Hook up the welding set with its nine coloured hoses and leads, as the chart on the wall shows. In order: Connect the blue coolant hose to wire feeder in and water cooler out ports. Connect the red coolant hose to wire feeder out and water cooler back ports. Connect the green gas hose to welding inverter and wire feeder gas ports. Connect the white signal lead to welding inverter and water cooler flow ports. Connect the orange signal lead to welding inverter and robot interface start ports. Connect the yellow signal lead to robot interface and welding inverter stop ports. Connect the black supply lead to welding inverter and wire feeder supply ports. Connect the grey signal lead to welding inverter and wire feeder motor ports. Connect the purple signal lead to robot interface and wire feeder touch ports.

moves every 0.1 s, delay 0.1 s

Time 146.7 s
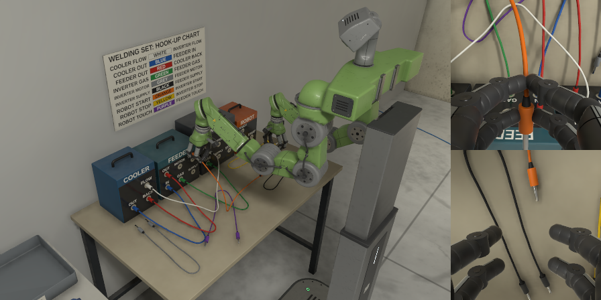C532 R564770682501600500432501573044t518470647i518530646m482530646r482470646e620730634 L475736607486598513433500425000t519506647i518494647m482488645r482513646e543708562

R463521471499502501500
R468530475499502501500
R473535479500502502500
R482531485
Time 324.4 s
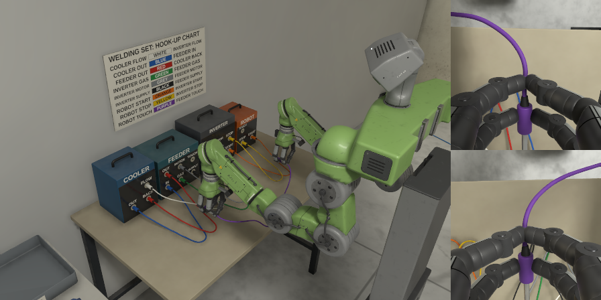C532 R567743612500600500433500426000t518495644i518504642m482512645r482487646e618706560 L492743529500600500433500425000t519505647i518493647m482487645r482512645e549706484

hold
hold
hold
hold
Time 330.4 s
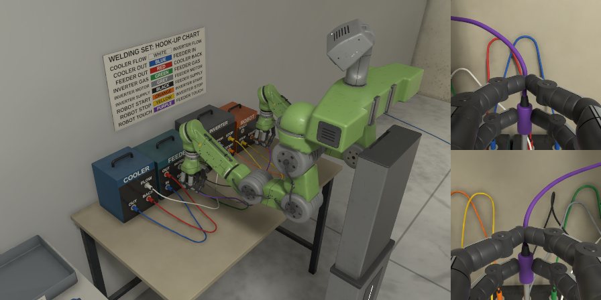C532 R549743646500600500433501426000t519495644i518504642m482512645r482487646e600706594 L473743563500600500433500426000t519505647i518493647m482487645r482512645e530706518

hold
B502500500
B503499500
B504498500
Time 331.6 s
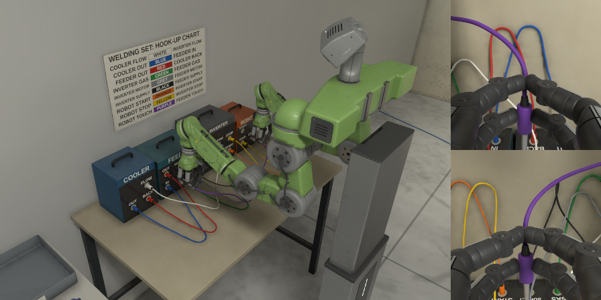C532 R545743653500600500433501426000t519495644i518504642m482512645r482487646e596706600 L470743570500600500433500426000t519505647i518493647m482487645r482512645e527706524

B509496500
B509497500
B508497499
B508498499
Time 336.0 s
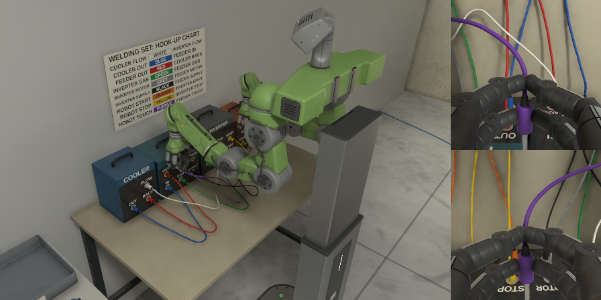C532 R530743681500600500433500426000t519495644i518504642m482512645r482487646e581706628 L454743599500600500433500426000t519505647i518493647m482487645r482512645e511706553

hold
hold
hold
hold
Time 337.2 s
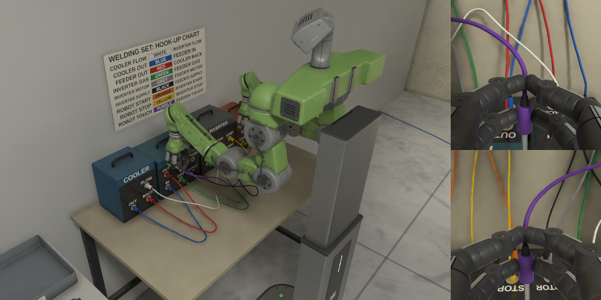C532 R530743681500600500433501426000t519495644i518504642m482512645r482487646e581706629 L454743599500600500433500426000t519505647i518493647m482487645r482512645e511706553

hold
hold
hold
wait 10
R508499510 L508498507
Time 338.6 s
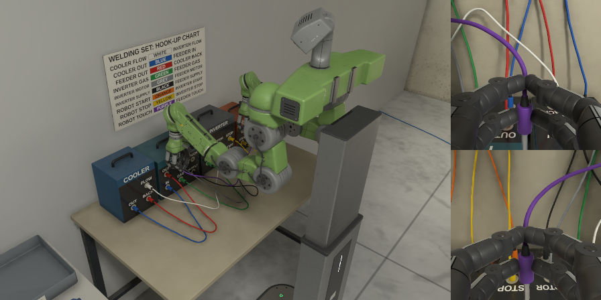C532 R530743681500600500433501426000t519495644i518504642m482512645r482487646e581706629 L454743599500600500433500426000t519505647i518493647m482487645r482512645e511706553

R517502522 L515500517
R526506534e505498515 L523503529
R531511543e505498519 L530505537e508497513
R532516546 L533505541
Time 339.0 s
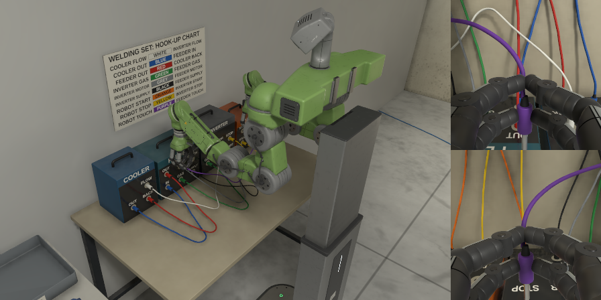C532 R536744690500600500433500426000t519495644i518504642m482512645r482487646e582705632 L460744606500600500433500426000t519505647i518493647m482487645r482512645e513706555

R530523543500499501500 L533506541
R523535534 L533507540
R515545524 L532511538
R505548515 L528518535501499499500
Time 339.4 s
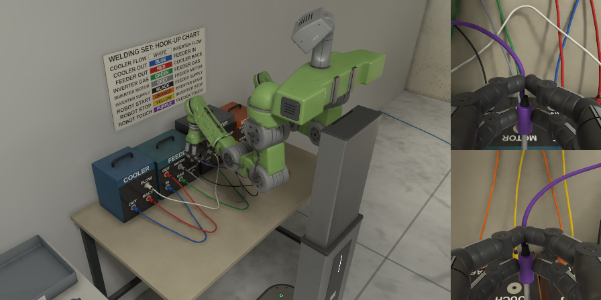C532 R549755708500600499433499426000t519495644i518504642m482512645r482487646e584709642 L474747624499600499433499426000t519505647i518493647m482487645r482512645e516705562

R497543512 L525527531
R489527512 L518537523501500500500
R485511512 L510544515
R489502507 L501542512
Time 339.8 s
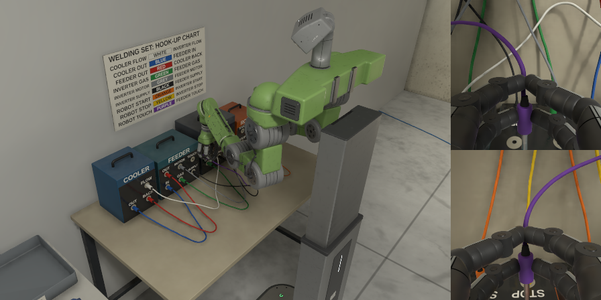C532 R548772715500600499433499426000t519495644i518504642m482512645r482487646e583715646 L485758638500600499433499426000t519505647i518493647m482487645r482512645e519709570

R496499501 L494535511t499471481
R499498498501500500500 L489520511
L486507510
L490500506
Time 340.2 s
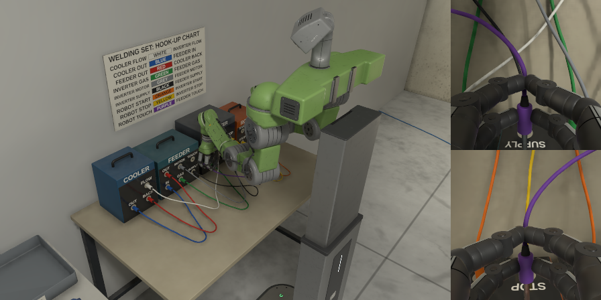C532 R545773717500600500433500426000t519495644i518504642m482512645r482487646e581714649 L484773644500600499433499426000t519504646i518493647m482487645r482512645e517713574

hold
hold
L500499498
hold
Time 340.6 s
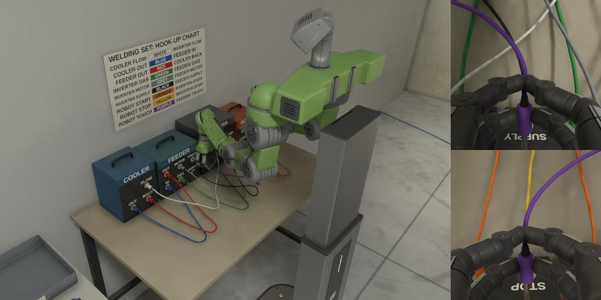C532 R545773717500600500433500426000t519495644i518504642m482512645r482487646e581714648 L481773646500600500433500426000t519503646i518493647m482487645r482512645e515713576

hold
R500500498 L499500499
R499501498 L499502498
R499501498 L499502498
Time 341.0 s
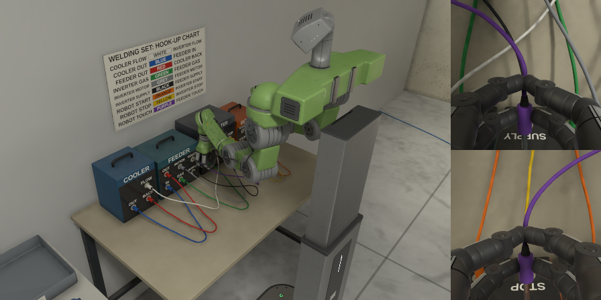C532 R545773717500600500433500426000t519495644i518504642m482512645r482487646e581715648 L481773646500600500433500426000t519503646i518492647m482487645r482512645e515713576

hold
hold
hold
R494499504 L495498503
R488499509 L489498509
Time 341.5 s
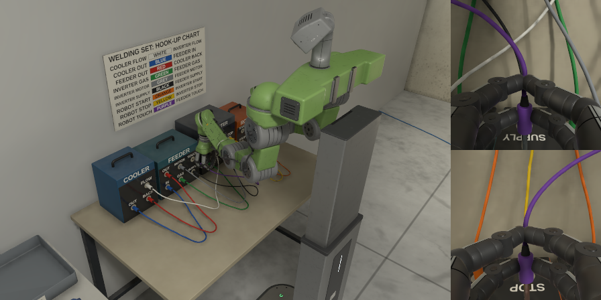C532 R545774717500600500433500426000t519495644i518504642m482512645r482487646e581715648 L481774646500600500433500426000t519503646i518492647m482487645r482512645e515713576

R486498511 L487498511500499500500
R487498511 L487498509
R489497509 L489497507
R490496507 L491496506501500500500
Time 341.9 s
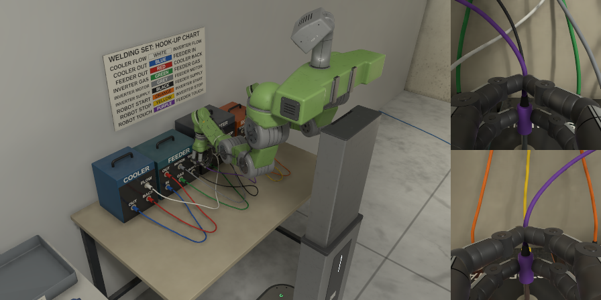C532 R540774722500600499433500426000t519495644i518504642m482512645r482487646e577711654 L476774650500600499434499425000t519502646i518492647m482487645r482512645e511710582

R491496506 L491496506
R490497507 L490497507
R487498510 L487498510
R487500510 L487500509
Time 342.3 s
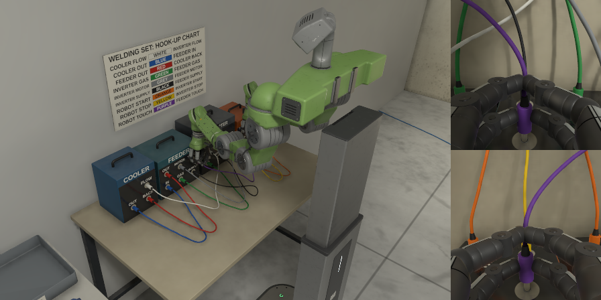C532 R536773725500600499433500426000t519495644i518504642m482512645r482487646e574708658 L472773653500600500433500425000t519502646i518492647m482487645r482511645e508706586

R489497509 L489498509
R491498507 L489498508
R493499505 L492499506
R495498503501499501500
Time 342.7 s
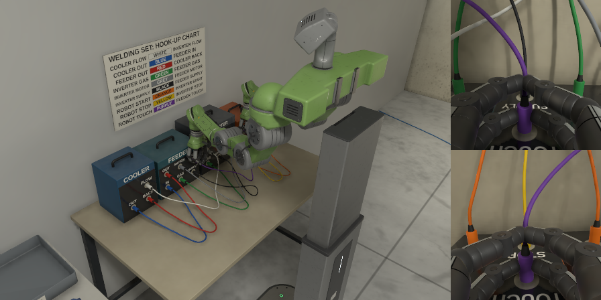C532 R534773727501600499433500426000t519495644i518504642m482512645r482487646e571705661 L470773655501600499433500425000t519502646i518492647m482487645r482511645e506704588

R495498503
L495499503
hold
hold
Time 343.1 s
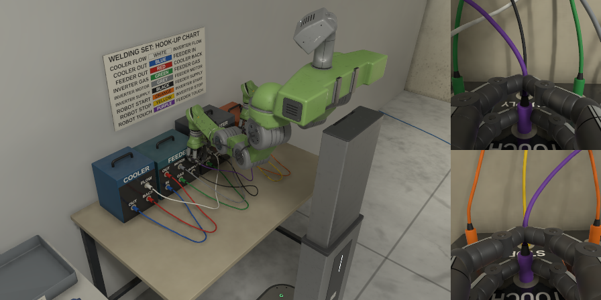C532 R534773727500600499433499425000t519495644i518504642m482512645r482487646e571705662 L470773655501600499433500425000t519502646i518492647m482487645r482511645e506704589

R498499500 L498499501
R501499498i500473483m500463477r500539476 L500499499t500474483i500540471
Rt500511494i500484491m500474486r500528485 L500499498t500486490i500528482m500526486r500475486
R500499498t500491501i500507501m500498498r500504497 Lt500509498i500501495m500503497r500499497
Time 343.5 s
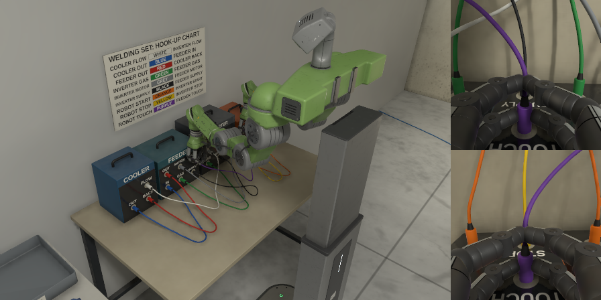C532 R534773727500600499434500425000t519495644i518504642m482512645r482487646e572706661 L470773655500600500433500425000t519502646i518492647m482487645r482511645e506705588

Rt500478503i500524504m500516501r500486500 Lt500521501i500480499m500486501r500516501
Rt500477502i500528504m500519501r500483500 Lt500526501i500475500m500483501r500519501
Rt500483502i500524504m500520501r500481501 Lt500525502i500473502m500481502r500520502
Ri500510502m500509501r500490501 Lt500511501i500488501m500491501r500509501
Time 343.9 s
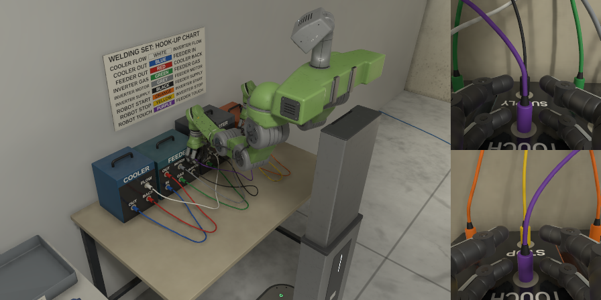C532 R533773727500600500434500425035t519474646i518525646m482525646r482475646e572707660 L469773655500600500434500425032t519524646i518476646m482475646r482525646e507705587

Rm500502500r500497500 Lt500502500i500497500m500498500
Ri500499500r500501500 Li500502500r500499500
Rr500502500
Lr500499500
